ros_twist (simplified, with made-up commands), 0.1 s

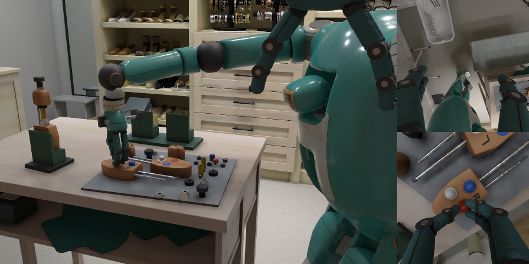R 632 -148 66, 1 0 -100, -50 87 -1, 8, tips 0 -13 145, 12 12 146, -12 12 147. L 300 437 382, -1 0 -100, 82 -58 -1, 126, tips 0 75 145, 12 -74 147, -12 -74 147. Base. Camera 467 852 466, -6 -95 -31, -100 7 0

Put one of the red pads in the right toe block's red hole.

right_twist: {linear: {x: 0.002, y: -0.004, z: -0.016}, angular: {x: 0.00, y: 0.00, z: 0.00}}
right_gripper: {position: 0.000}
right_thumb: {thumb_x: 0.000, thumb_y: 0.000, thumb_z: 0.000}
right_index: {index_x: 0.000, index_y: 0.000, index_z: 0.000}
right_middle: {middle_x: 0.000, middle_y: 0.000, middle_z: 0.000}
left_twist: {linear: {x: 0.000, y: 0.000, z: 0.000}, angular: {x: 0.00, y: 0.00, z: 0.00}}
left_gripper: {position: 0.126}
left_thumb: {thumb_x: 0.000, thumb_y: 0.000, thumb_z: 0.000}
left_index: {index_x: 0.000, index_y: 0.000, index_z: 0.000}
left_middle: {middle_x: 0.000, middle_y: 0.000, middle_z: 0.000}
cmd_vel: {linear: {x: 0.000, y: 0.000}, angular: {z: 0.00}}
